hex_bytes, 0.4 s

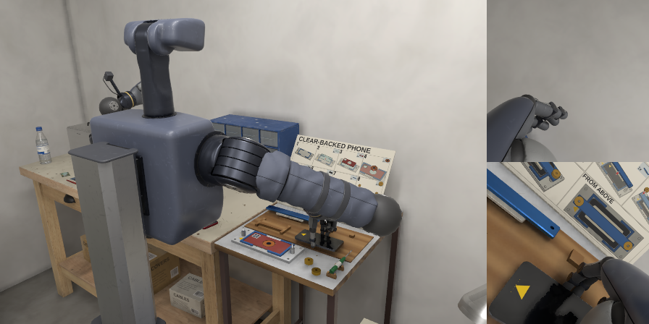R 228 675 1178, 0 100 0, 61 0 79, 66, tips 15 5 125, 23 86 126, 7 86 125, -10 40 61, -21 40 55. L -292 175 1466, 97 -17 15, 17 14 -98, 96, tips 15 12 123, 21 -106 124, 4 -106 125, -13 -107 122, -28 -104 102. Base. Camera 701, -1 32 95, 100 4 0

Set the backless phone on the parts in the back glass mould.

89079C6F58008008007678008008008008008008008008008018077E37F77FF7DF800800800800800800000800800800800800800800800800800800800800800800800800800
